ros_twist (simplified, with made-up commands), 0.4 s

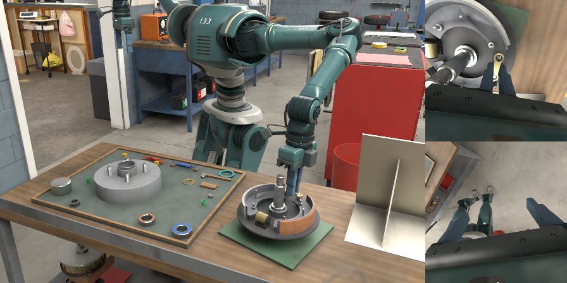R 302 -286 1188, 0 0 -100, 0 -100 0, 110. L 202 638 955, 7 2 -100, -94 -32 -7, 11. Base. Camera 810 1270 1444, -47 -79 -39, -86 51 0

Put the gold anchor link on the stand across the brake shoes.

right_twist: {linear: {x: 0.000, y: 0.000, z: 0.000}, angular: {x: 0.00, y: 0.00, z: 0.00}}
right_gripper: {position: 0.110}
left_twist: {linear: {x: 0.001, y: -0.001, z: -0.028}, angular: {x: 0.00, y: 0.00, z: 0.00}}
left_gripper: {position: 0.000}
cmd_vel: {linear: {x: 0.000, y: 0.000}, angular: {z: 0.000}}
